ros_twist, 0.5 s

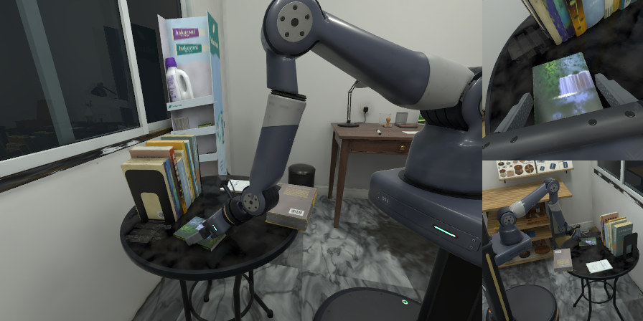R 567 -236 17, 57 -55 -62, -69 -72 0, 103. Base. Camera 589 306 390, -24 -92 -31, -96 26 -4

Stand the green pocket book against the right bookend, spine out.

twist: {linear: {x: 0.001, y: -0.001, z: 0.000}, angular: {x: 0.01, y: 0.00, z: 0.00}}
gripper: {position: 0.090}
cmd_vel: {linear: {x: 0.000, y: 0.000}, angular: {z: 0.000}}
